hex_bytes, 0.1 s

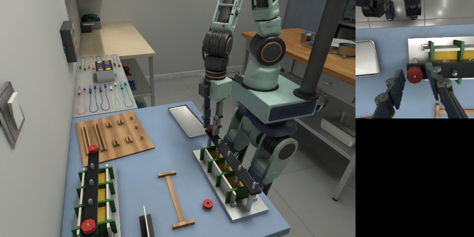R 119 462 691, 1 100 1, 51 0 -86, 40. Base. Camera 586, 0 53 85, 100 -1 0

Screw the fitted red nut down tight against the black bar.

8037FC8008017FF7F8FF1800800800
